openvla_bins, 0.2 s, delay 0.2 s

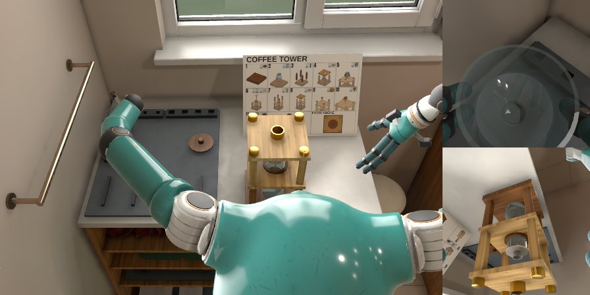R 384 -4 1124, -48 44 76, -35 70 -62, 126, tips 0 -75 146, 12 74 147, -12 74 147. L -375 -105 1591, -39 13 91, 78 -49 40, 79, tips 0 49 145, 12 -48 147, -12 -48 147. Base. Camera 1971, -4 -68 -74

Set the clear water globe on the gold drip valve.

128 128 128 128 128 128 255 128 128 128 128 128 128 128 128 128 128 118 117 128 129 129 131 128 128 128 128 128 128 128 128 128 128 128 128
